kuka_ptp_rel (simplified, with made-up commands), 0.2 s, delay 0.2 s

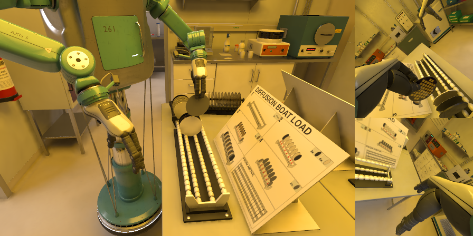R joints 85 56 -113 106 36 -48 78, 487 -274 213, 0 0 -100, 100 0 0, 96, tips 15 -12 123, 21 106 124, 4 106 125. L joints 30 39 -48 117 37 -64 17, 423 112 227, 7 -4 -100, -76 64 -8, 0, tips 15 -42 124, 21 -53 125, 4 -52 125. Torso joints 519. Base. Camera 818 -456 517, -57 65 -50, 75 66 1

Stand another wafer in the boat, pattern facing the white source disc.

R: PTP_REL {A1 -0.01, A2 0.01, A3 -0.01, A4 -0.05, A5 0.02, A6 0.06, A7 -0.03}
L: PTP_REL {A1 -1.54, A2 -0.93, A3 -1.07, A4 -3.79, A5 -0.78, A6 4.06, A7 -1.83}
